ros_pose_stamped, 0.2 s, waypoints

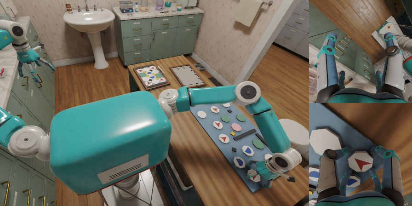R -343 -579 23, 0 0 -100, 17 98 0, 66, tips 0 -40 123, 40 0 123, 0 39 123, -40 0 123. L 498 282 274, 0 0 -100, 0 -100 0, 126, tips 0 73 123, 73 0 123, 0 -73 123, -73 0 123. Base. Camera -327 10 768, 60 -32 -74, -41 -91 6
right_pose: {position: {x: -0.3429, y: -0.5787, z: 0.0227}, orientation: {x: -0.088, y: -0.996, z: -0.002, w: 0.001}}
right_gripper: {position: 0.0655}
right_thumb: {thumb_x: 0.0000, thumb_y: -0.0397, thumb_z: 0.1232}
right_index: {index_x: 0.0395, index_y: 0.0000, index_z: 0.1234}
right_middle: {middle_x: 0.0000, middle_y: 0.0393, middle_z: 0.1229}
right_ring: {ring_x: -0.0396, ring_y: 0.0000, ring_z: 0.1233}
left_pose: {position: {x: 0.4981, y: 0.2824, z: 0.2738}, orientation: {x: 1.000, y: 0.000, z: -0.001, w: 0.000}}
left_gripper: {position: 0.1261}
left_thumb: {thumb_x: 0.0000, thumb_y: 0.0727, thumb_z: 0.1231}
left_index: {index_x: 0.0728, index_y: 0.0000, index_z: 0.1231}
left_middle: {middle_x: 0.0000, middle_y: -0.0728, middle_z: 0.1231}
left_ring: {ring_x: -0.0728, ring_y: 0.0000, ring_z: 0.1231}
base: {forward: 0.0000, left: 0.0000, turn_left: 0.000}

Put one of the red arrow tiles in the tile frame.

right_pose: {position: {x: -0.3426, y: -0.5787, z: 0.0273}, orientation: {x: -0.088, y: -0.996, z: -0.006, w: 0.001}}
right_gripper: {position: 0.0658}
right_thumb: {thumb_x: 0.0000, thumb_y: -0.0393, thumb_z: 0.1233}
right_index: {index_x: 0.0396, index_y: 0.0000, index_z: 0.1237}
right_middle: {middle_x: 0.0000, middle_y: 0.0397, middle_z: 0.1236}
right_ring: {ring_x: -0.0396, ring_y: 0.0000, ring_z: 0.1237}
left_pose: {position: {x: 0.4982, y: 0.2824, z: 0.2738}, orientation: {x: 1.000, y: 0.000, z: 0.000, w: 0.000}}
base: {forward: -0.0001, left: 0.0000, turn_left: 0.000}
